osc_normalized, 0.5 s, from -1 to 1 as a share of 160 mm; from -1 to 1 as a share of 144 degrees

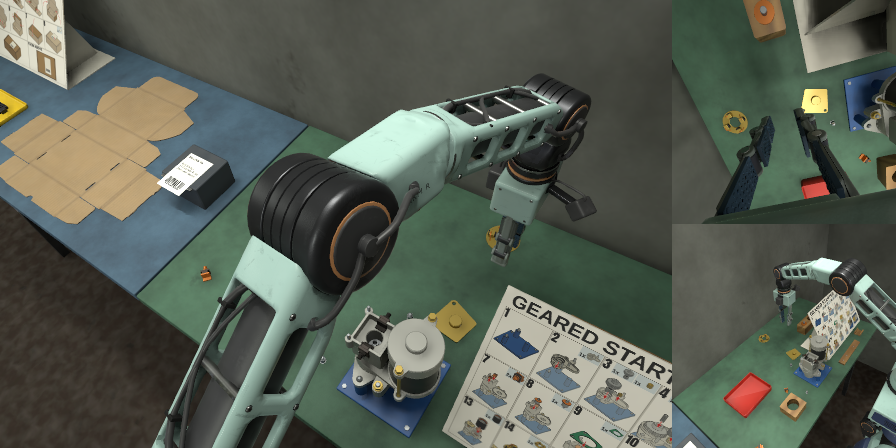R 657 -66 1045, 0 0 -100, -100 -1 0, 32. Base. Camera 163 -159 1719, 45 42 -79, 58 -81 -10

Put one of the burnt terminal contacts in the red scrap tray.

[-0.687, 0.474, 0.130, 0.000, 0.000, 0.000, 0.53, 0.000, 0.000, 0.000]
